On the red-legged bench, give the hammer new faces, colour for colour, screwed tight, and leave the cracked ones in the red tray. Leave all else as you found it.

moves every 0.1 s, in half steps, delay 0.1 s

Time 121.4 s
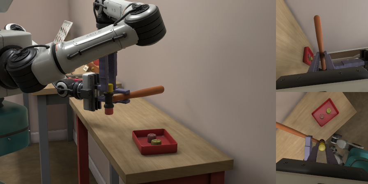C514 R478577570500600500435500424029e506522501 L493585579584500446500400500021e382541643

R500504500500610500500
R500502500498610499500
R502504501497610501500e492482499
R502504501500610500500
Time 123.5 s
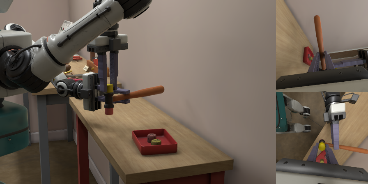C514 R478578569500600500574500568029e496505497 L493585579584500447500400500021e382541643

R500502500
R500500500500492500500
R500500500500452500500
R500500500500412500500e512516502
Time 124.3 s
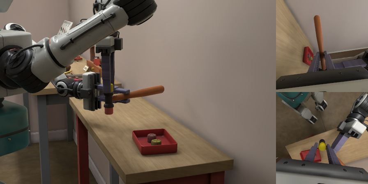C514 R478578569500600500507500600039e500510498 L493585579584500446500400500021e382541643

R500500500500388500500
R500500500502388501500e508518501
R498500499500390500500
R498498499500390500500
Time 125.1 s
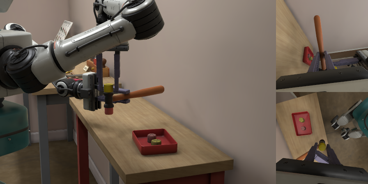C514 R478578569500600499400500496039e504518499 L493585579584500446500400500021e382541643

R500500500500388500500
R500500500500388500500e505514504
R500500500500390500500
R498498499500390500500
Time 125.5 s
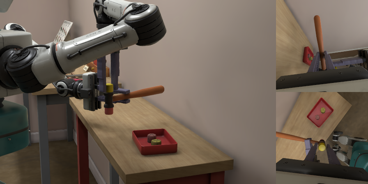C514 R478578569500600500445500417039e506522501 L493585579584500446500400500021e382541643

R500498500499390502500e504512506
R500500500499390502500
R497500501500390500500
R500500500500396500500e504512508
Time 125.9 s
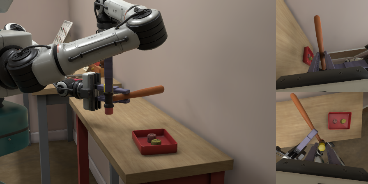C514 R478577569499600500524500403039e507526502 L493585579584500446500400500021e382541643

R500500500500434500500
hold
hold
R500500500500500500461
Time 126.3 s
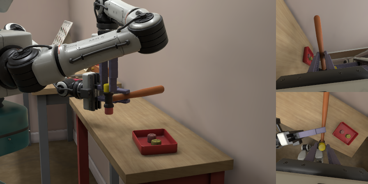C514 R478577569500600500560500420039e507527503 L493585579584500446500400500021e382541643

hold
hold
hold
R500500500500508500500
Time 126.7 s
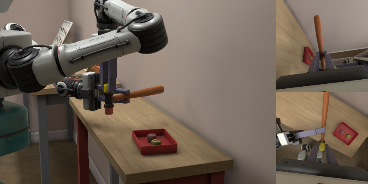C514 R478577569500600500560500420029e507527503 L493585579584500446500400500021e382541643

R500500500500548500500
R500500500500588500500
R500500500500606500500e494482494
R500500500500610500500
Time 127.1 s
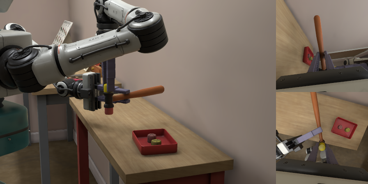C514 R478577569499600500530500404029e507526502 L493585579584500446500400500021e382541643

R500500500498612499500
R500500500498612499500e493482495
R500500500501610498500
R500500500501610498500
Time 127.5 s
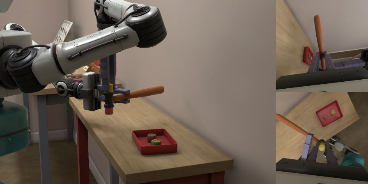C514 R478577569499600500449499414029e506522501 L493585579584500446500400500021e382541643

R500500500500610500500e493482495
R500500500498610499500
R500500500498610499500
R500500500498612499500e491480497
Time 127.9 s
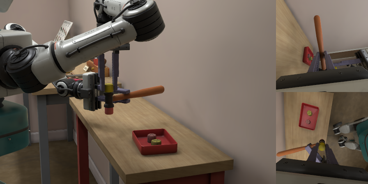C514 R478577569500600500402500480029e504518500 L493585579584500446500400500021e382541643

R500500500500612500500
R500500500500610500500
R500500500498610499500e491480497
R500500500498612499500
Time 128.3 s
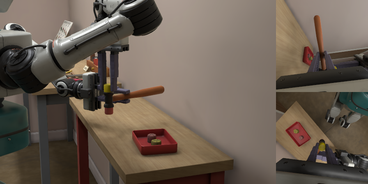C514 R478577569500600500420500560029e503515498 L493585579584500446500400500021e382541643

R500500500498612499500
R500500500500610500500e486476497
R500500500500610500500
R500500500500610500500
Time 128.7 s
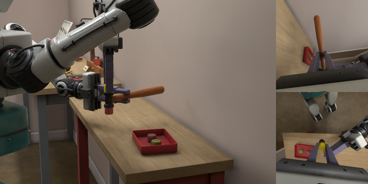C514 R478578569500600500491500600029e500510498 L493585579585500447500400500021e382541643

R500500500500610500500e484476499
R500500500500604500500
R500500500500564500500
R500500500500522500500
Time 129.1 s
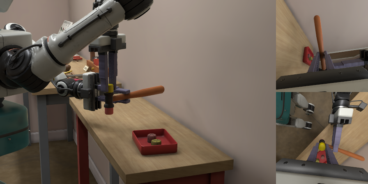C514 R478578569500600500566500575029e497505497 L493585579584501446500400500021e382541643

hold
hold
R500500500500500500510
hold
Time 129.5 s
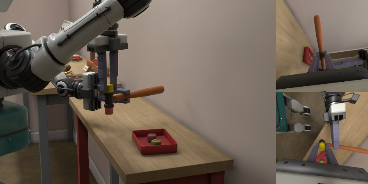C514 R478578569500600500574500568029e496504497 L493585579584500447500400500021e382541643

hold
hold
R500500500500492500500
R500500500500452500500
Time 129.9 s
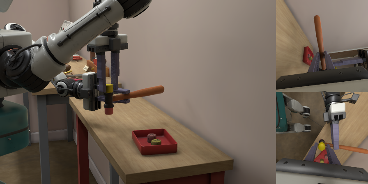C514 R478578569500600500573500568039e496504497 L493585579584500446500400500021e382541643

R500500500500412500500
R501500498499394502500e514522503
R500500500499390502500
R500500500500390500500
